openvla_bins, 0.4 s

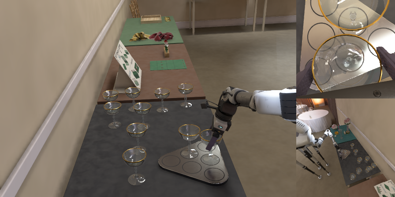R 259 174 1262, -31 82 48, 22 -42 88, 105. Base. Camera 826, -6 -90 -43

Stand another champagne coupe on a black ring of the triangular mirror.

128 120 124 128 128 128 254 128 128 128
